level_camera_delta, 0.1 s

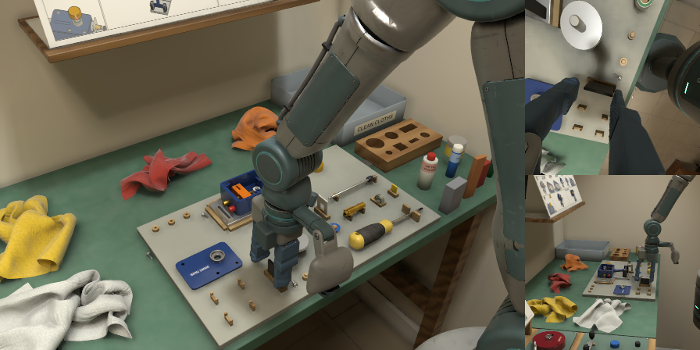R 34 641 556, -1 100 -1, 57 0 -82, 53. Base. Camera 695, 0 60 80, 100 0 0

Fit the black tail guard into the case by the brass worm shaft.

R499505501 B500500500
